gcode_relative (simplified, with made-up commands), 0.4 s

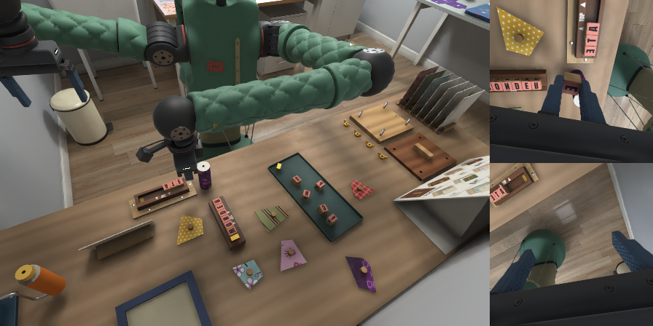R 537 -472 304, 0 0 -100, 0 -100 0, 110. L 676 -197 138, -12 0 -99, -99 -7 12, 23. Base. Camera 1091 -162 673, -61 18 -78, 22 97 5

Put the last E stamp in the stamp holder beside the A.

T1 G91 G1 X0.1 Y-0.4 Z-0.2
T2 G91 G1 X-14.8 Y-79.6 Z-33.9 A0.2 B2.9 C8.1 S18.4
